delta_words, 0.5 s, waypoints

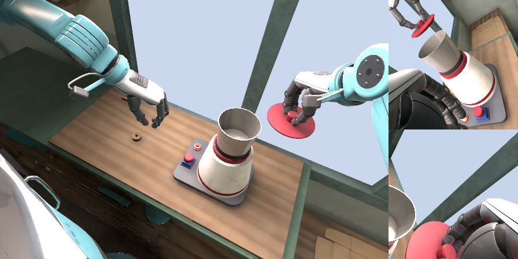R 240 345 345, 1 100 3, -5 -3 100, 17, tips 15 30 124, 24 62 125, 6 62 125. L -81 421 375, 0 100 0, -100 0 -5, 6, tips 15 -36 124, 24 -58 125, 6 -57 125. Base. Camera 657, 5 76 64, 100 -7 0

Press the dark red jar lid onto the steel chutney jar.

R left 104 down 8 away 9 tipaway 0 close 16t501513496i499494498m500494498 L tipaway 0 open 1t500500500i500500501m500500500 B500500500
